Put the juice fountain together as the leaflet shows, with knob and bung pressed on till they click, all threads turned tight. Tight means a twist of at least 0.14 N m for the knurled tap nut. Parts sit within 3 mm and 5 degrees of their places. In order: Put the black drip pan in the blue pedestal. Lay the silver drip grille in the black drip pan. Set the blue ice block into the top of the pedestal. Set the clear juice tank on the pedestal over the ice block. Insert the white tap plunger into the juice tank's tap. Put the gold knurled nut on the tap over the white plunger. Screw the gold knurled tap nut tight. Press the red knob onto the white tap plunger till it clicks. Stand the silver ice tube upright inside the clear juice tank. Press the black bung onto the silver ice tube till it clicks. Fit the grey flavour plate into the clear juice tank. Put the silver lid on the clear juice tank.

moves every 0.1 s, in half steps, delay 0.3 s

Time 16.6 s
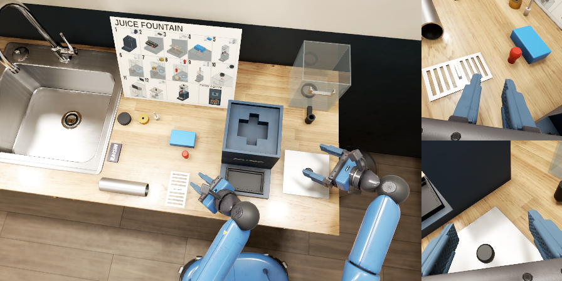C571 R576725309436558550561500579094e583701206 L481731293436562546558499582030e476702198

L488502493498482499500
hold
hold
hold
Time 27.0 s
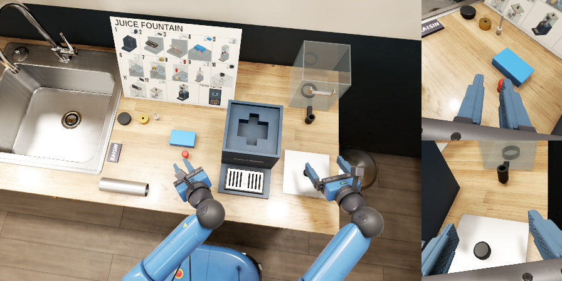C571 R582723306483557580598500521094e543703198 L470723305458557570586500551024e437703210

L476510523507458452536
L471512527509448441500
L470514529509442435500
L473516526507438434500
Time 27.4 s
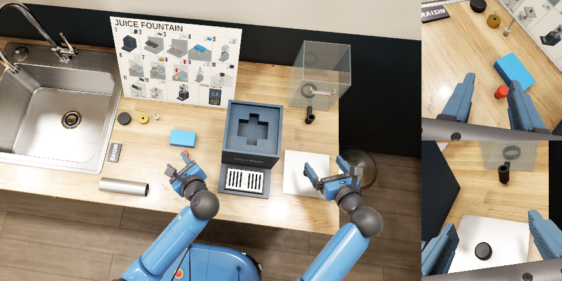C571 R583723306483557580598500521094e543703197 L466724309459565563569477568060e438703213

L481516523507436436500
L488514521504436437500
L492512523503436439500
L494512521501434441500
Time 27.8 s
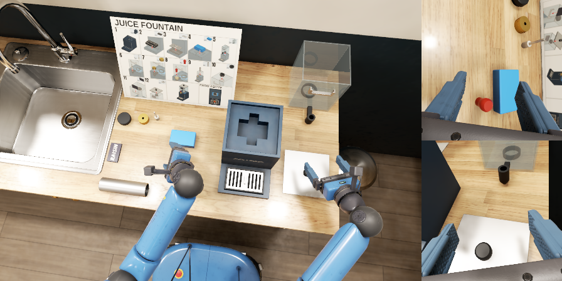C571 R582723306483557580598500521094e543703197 L460728315468580551514451586067e439702219

L494512521498432442500
L497510520496430443500
L501508520491430443500
L504506518488430446500
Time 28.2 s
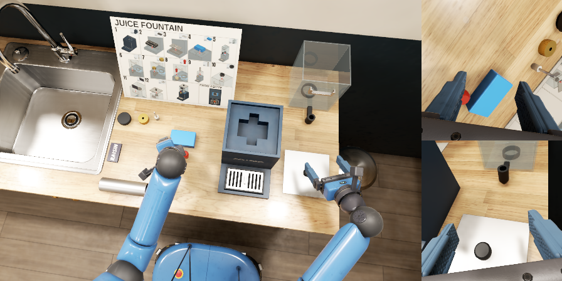C571 R583723306483557580598500521094e543703197 L459730319483590541457456579067e439701224

L508504518485430448500
L511504517481430448500
L511500517476430450500
L510498514469430452500
